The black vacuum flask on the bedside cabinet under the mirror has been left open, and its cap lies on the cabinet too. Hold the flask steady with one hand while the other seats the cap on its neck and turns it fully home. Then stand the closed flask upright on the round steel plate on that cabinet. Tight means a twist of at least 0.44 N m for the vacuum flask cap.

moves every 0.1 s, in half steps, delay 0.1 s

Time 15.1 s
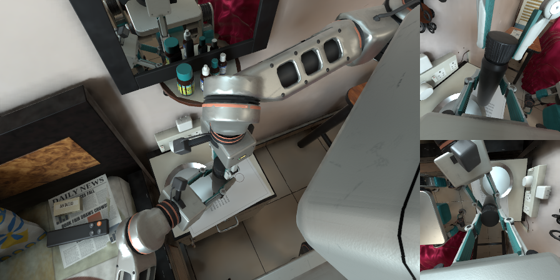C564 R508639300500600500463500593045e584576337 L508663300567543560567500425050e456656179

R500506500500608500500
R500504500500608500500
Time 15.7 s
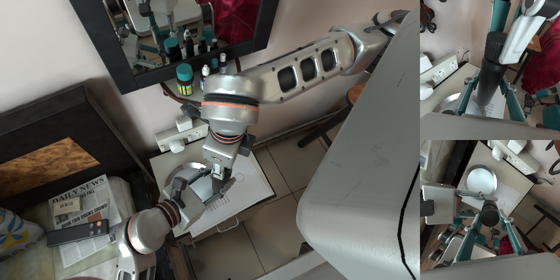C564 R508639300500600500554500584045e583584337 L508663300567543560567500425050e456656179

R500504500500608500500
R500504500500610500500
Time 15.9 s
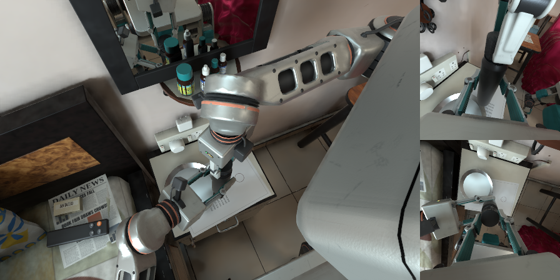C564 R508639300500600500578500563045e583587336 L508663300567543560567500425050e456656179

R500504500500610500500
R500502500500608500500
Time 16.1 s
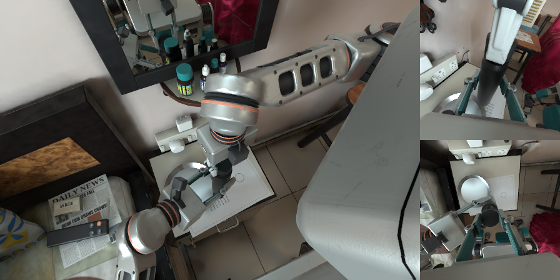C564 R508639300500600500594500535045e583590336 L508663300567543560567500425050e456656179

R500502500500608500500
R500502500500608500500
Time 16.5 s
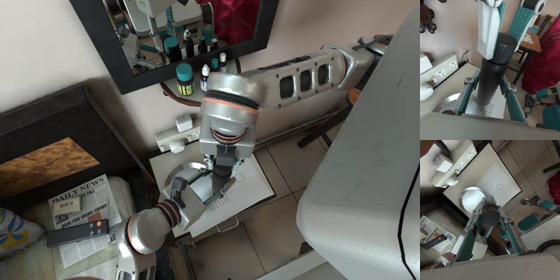C564 R508639300500600500596500473045e583595334 L508663300567543560567500425050e456656179

R500502500500594500500
R500502500502580499500
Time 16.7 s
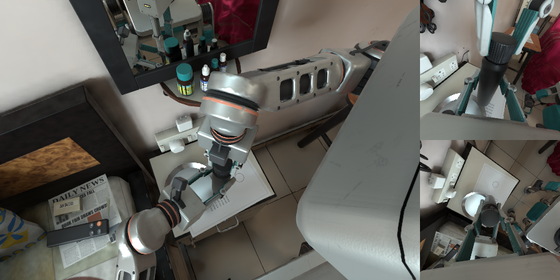C564 R508639300500600500585500447045e582598333 L508663300568543560566500425049e456656179

R500502500502568499500
R500502500500554500500
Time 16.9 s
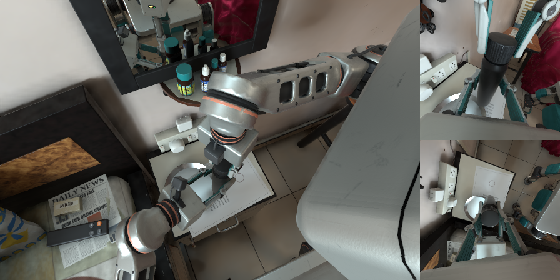C564 R508639300500600500573500431045e582599333 L508663300568543560566500425049e456656180

R500502500500542500500
R500502500500530500500
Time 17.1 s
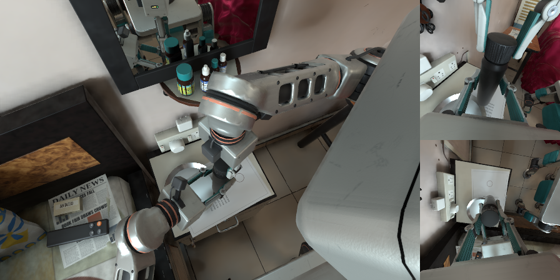C564 R508639300500600500564500423045e582600332 L508663300568543559565500424049e455656180

hold
hold
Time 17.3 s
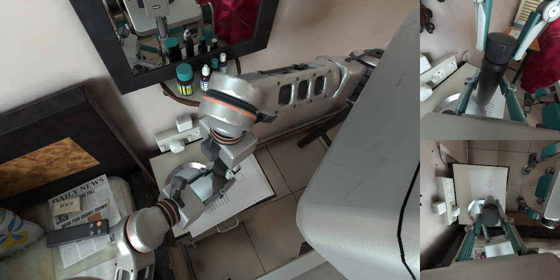C564 R508639300500600500559500419045e581600332 L508663300568543559565500424049e455656180

hold
R500500500500504500525
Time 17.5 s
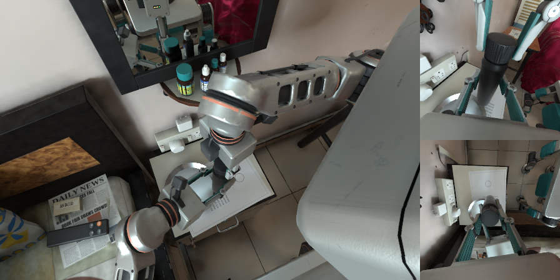C564 R508639300500600500559500419045e581600332 L508663300568543559565500424049e456656180

hold
hold
hold
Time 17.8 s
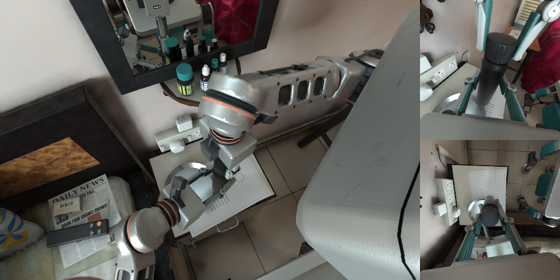C564 R508639300500600500558500419050e581600332 L508663300568543560566500425049e456656180

hold
hold
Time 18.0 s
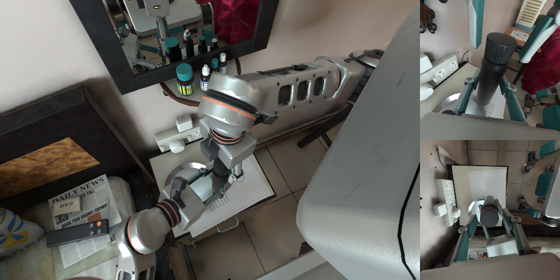C564 R508639300500600500558500418070e581601332 L508663300567543561567500426049e457656179

hold
R500482500
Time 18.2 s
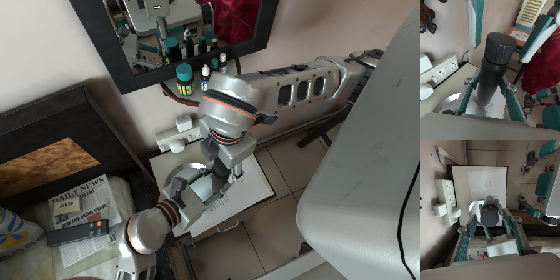C564 R508639300500600500557500418070e581601332 L508663300567543560567500426049e456656179

R500460500498500501500e499462511
R507434505499500511500e517448525
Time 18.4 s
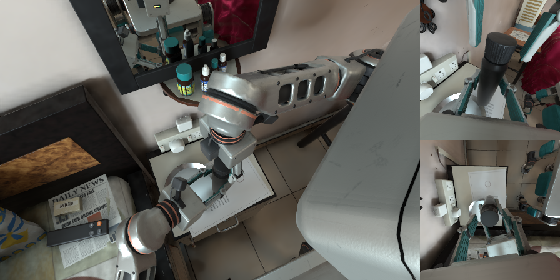C564 R508637300500600500557500418070e581598333 L508663300567543560567500426049e456656179

R517420509499500521500e546452536
R532424515498500537500e584482543 L487500503
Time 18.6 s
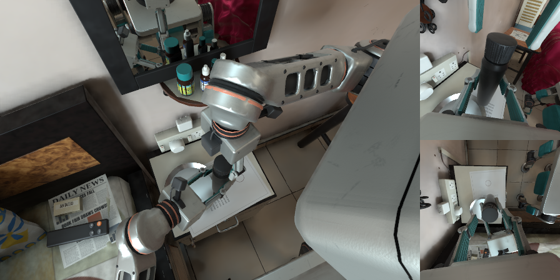C564 R509630301495600500557503418070e584594335 L508663300567542560567500425049e456656179

R540438519497500551500e617516543 L470500503
R543456520496500556500e635538537 L444502506
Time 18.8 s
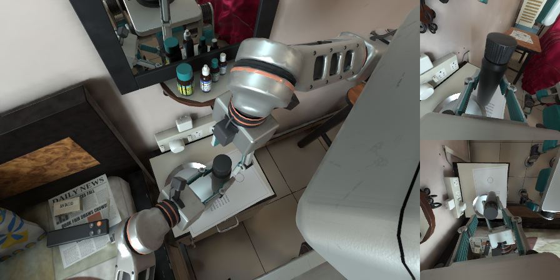C564 R512624302481598500556511418070e593594339 L506663300567543560567500426049e455655179

R543464520496500554500e632550526 L425502508
R535470516496500544500e610550511 L409504510
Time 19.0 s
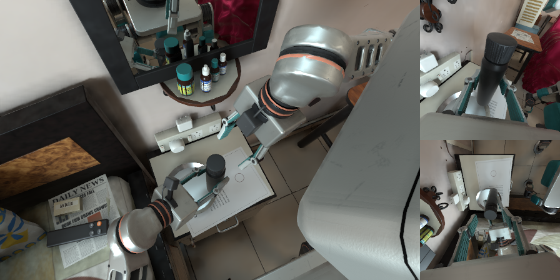C564 R516621304465593498554519418070e605598342 L500663301567543560567500426049e452654179

R527476512496500534500 L408508509
R516486508499500521500 L423516509
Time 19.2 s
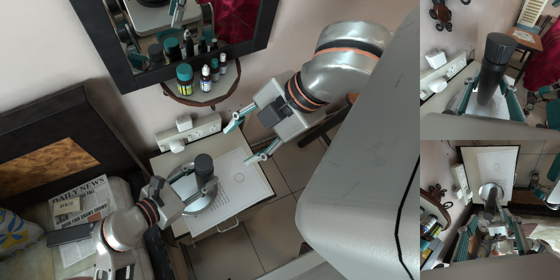C564 R519619305454589497551524418070e613602343 L492664302568543560567500425049e449652179

L445526505
R503498500 L468532505
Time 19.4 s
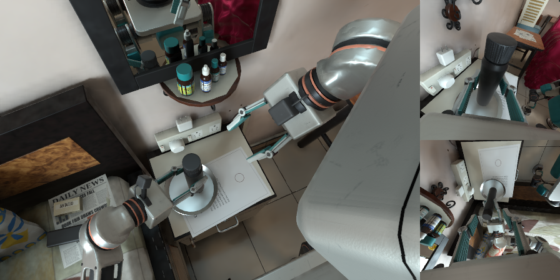C564 R520618306450587497550526417070e616604342 L487666302568542560566500425049e447651179

L484530502
L496524501
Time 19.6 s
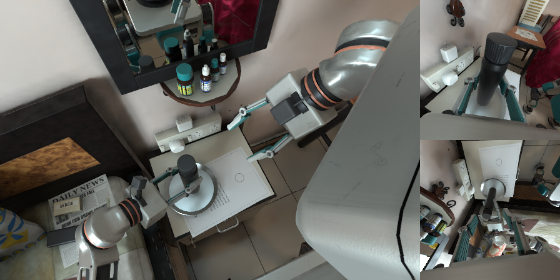C564 R520618306450587497550526418070e616604342 L485668302568542560567500425049e447651179

L499518498
L499514498
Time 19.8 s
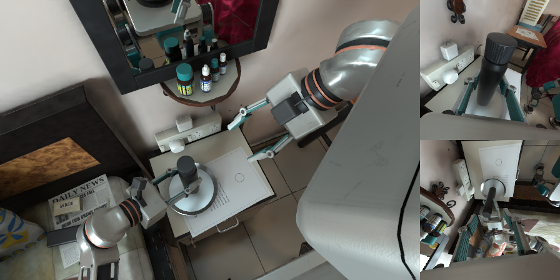C564 R520618306450587497550526417070e616604342 L485670302567543560567500425049e447651179

L500510500
hold
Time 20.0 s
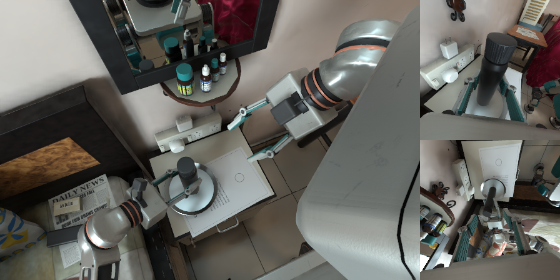C564 R520618306450587497550526417070e616604342 L485671302567543560567500426049e447651179

L500502500
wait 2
L500500500500500500532
hold
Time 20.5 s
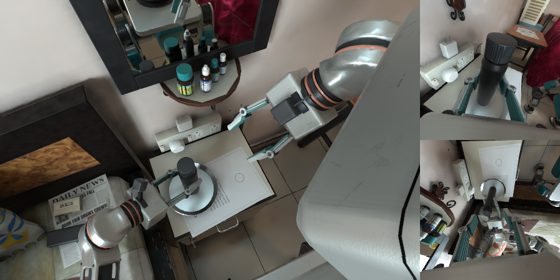C564 R520618306450587497550526417070e616604342 L485672302567542560567500426049e448651179

L500500500
hold
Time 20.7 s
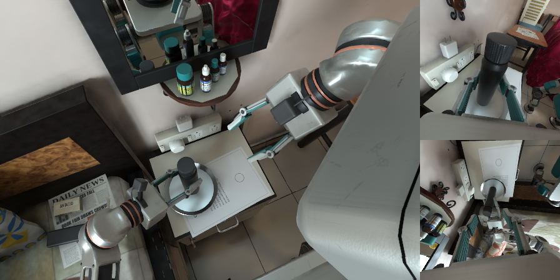C564 R520618306450587497550526417070e616604342 L485672302567542560567500426070e448651179

hold
hold
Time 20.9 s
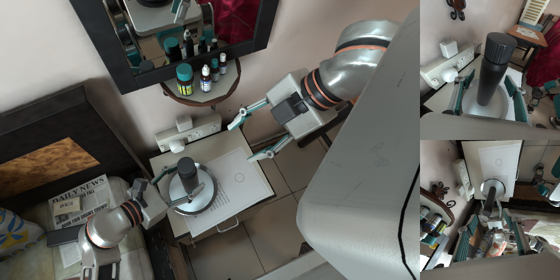C564 R520618306450587497550526417070e616604342 L485672302567543560567500425081e448651179

L495498497
L483496485498500501500
L467492470498500504500
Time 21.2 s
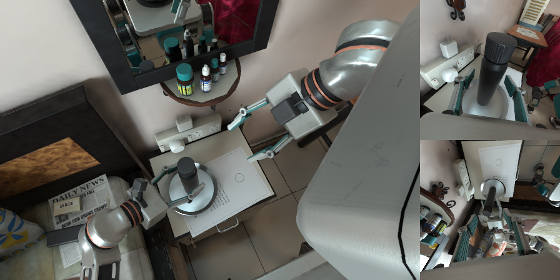C564 R520618306450587497550526417070e616604342 L484672302567543560567500426081e447651178

L447488455495500507500e473470463
L434484442493500508500e466460453
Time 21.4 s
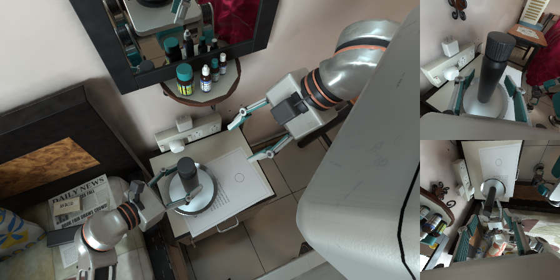C564 R520618306450587497550526418070e616604342 L481671299567544560567500426081e445648175

L426482438493500508500e463452450
L429482439493502508500e465450451
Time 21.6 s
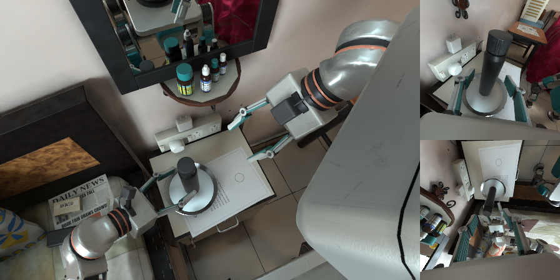C564 R520618306450587497550526417070e616605342 L475669294566547559567500426081e442645170

L439486448495502507500
L458490462494500505500
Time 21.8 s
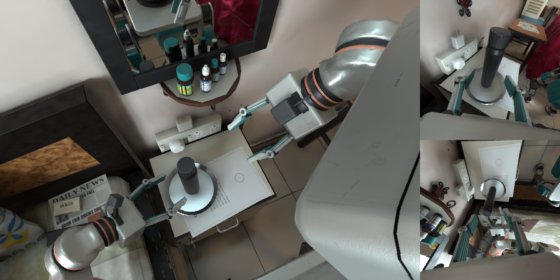C564 R520618306450587497550526418070e616604342 L469668289565550558567501426081e439640166

L476496478
L491498492498500501500
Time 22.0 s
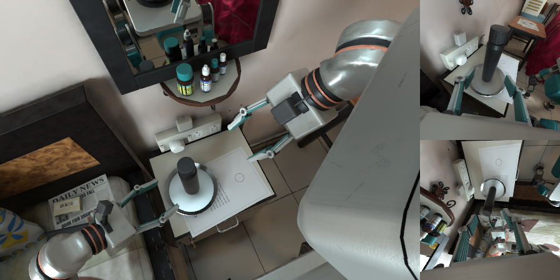C564 R520618306450587497550526417070e616604342 L466667285564551558567500426081e438638165

hold
L500500500
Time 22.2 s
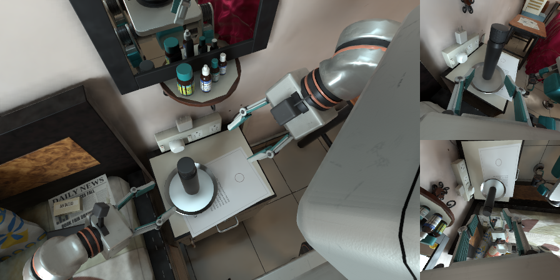C564 R520618306450587497550526417070e616604342 L465667285564552557567500426081e438638164

hold
hold
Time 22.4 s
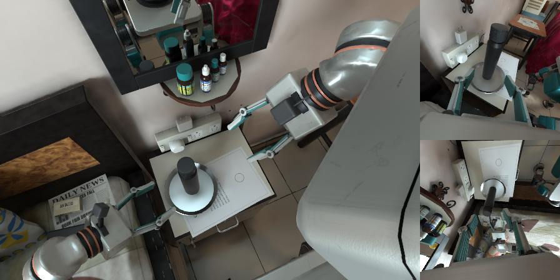C564 R520618306450587497550526417070e616604342 L465667285564552557567500426081e438638164

hold
hold
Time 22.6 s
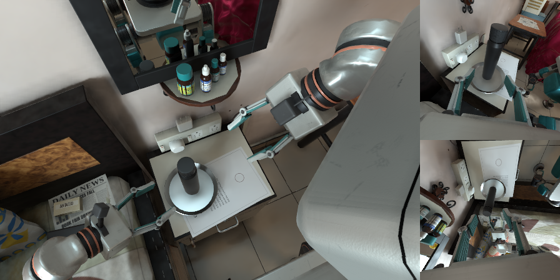C564 R520618306450587497550526417070e616604342 L465667285564552557567500425081e438638164

hold
hold
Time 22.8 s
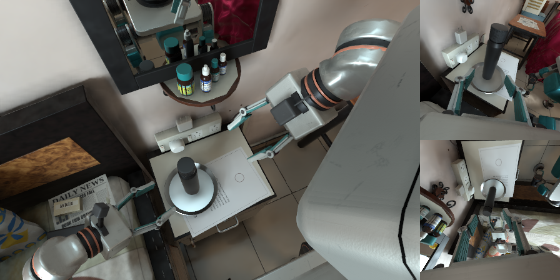C564 R520618306450587497550526418070e616604342 L465667285564552557567500425081e438638164

hold
hold
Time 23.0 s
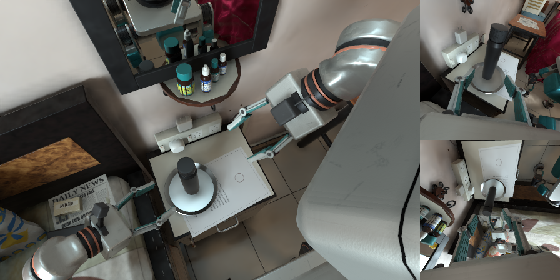C564 R520618306450587497550526418070e616604342 L465667285564552557567500425081e438638164

done
